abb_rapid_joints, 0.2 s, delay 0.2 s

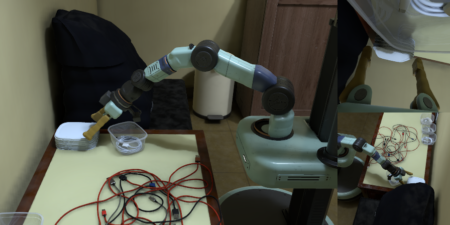R joints 17 59 68 46 14 125, 583 -120 58, 70 -4 -71, 5 100 0, 100. Torso joints 305. Camera 386 882 627, -4 -89 -46, -100 3 3
MoveAbsJ [17.0,58.7,67.9,46.0,13.6,124.8], vmax, fine, tool0;
g_MoveTo 100.0;
Set_torso [305.0];

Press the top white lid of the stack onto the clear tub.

MoveAbsJ [16.6,64.6,58.9,39.0,15.5,132.4], vmax, fine, tool0;
